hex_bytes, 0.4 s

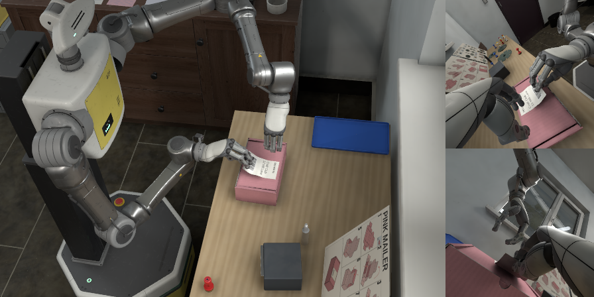R -5 1412 1159, 82 53 -22, 51 -85 -14, 0, tips 17 43 134, 26 54 135, 7 55 135, -12 52 132. L 76 1368 1207, 3 99 14, 19 -14 97, 41, tips 14 -22 134, 25 -79 136, 7 -80 135, -11 -79 131. Base. Camera 2259, -5 76 65, 100 6 0

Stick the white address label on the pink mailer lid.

7F97FD803800800800FFF8008008008008008008008008008008008008105F895980080080099E800800800800800800800800800800800800800800800
